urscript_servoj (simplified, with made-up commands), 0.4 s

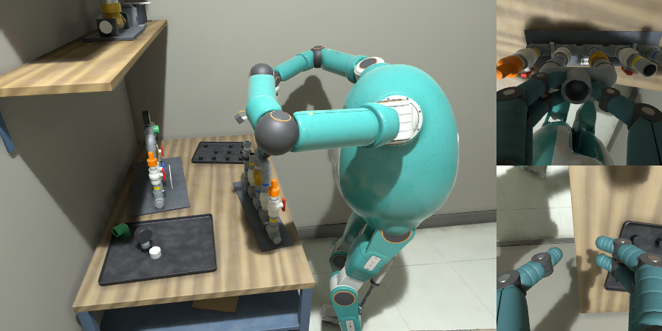R joints 76 74 -70 117 89 -82 42, 403 -250 143, 1 0 -100, 95 31 1, 37, tips 0 -28 145, 12 26 146, -12 26 147. L joints 90 61 -59 120 -79 99 14, 368 147 260, -1 1 -100, 42 -91 -2, 23, tips 0 19 143, 12 -22 146, -12 -19 145. Torso joints 482. Base. Camera 200 1087 745, 19 -85 -49, -98 -21 -3
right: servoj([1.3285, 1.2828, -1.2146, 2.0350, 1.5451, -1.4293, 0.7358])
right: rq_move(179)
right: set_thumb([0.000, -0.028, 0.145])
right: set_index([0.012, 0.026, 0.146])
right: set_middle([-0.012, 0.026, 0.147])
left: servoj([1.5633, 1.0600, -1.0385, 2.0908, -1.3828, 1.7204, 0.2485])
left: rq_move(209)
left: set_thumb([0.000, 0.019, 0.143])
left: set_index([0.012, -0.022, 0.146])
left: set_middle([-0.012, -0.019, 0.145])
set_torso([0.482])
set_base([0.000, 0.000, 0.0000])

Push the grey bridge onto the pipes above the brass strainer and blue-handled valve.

right: servoj([1.3335, 1.2875, -1.2105, 2.0400, 1.5469, -1.4317, 0.7380])
right: set_index([0.012, 0.027, 0.147])
right: set_middle([-0.012, 0.027, 0.147])
left: servoj([1.5690, 1.0575, -1.0388, 2.0886, -1.3744, 1.7271, 0.2514])
left: rq_move(198)
left: set_thumb([0.000, 0.023, 0.144])
left: set_index([0.012, -0.025, 0.146])
left: set_middle([-0.012, -0.023, 0.146])
set_base([0.000, 0.000, 0.0002])
